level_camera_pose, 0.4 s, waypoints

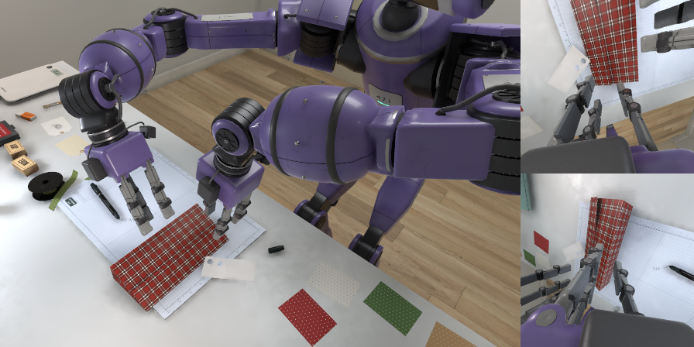R -195 539 464, 32 91 -25, -70 41 58, 27. L -59 547 475, -18 97 15, -75 -23 62, 39. Camera 632, 3 67 74, 100 -4 0
R451635366532591475430541558027 L485637369482597515425477562039

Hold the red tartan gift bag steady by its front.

R451637366533591473430542558027 L485639369482597516425476561039
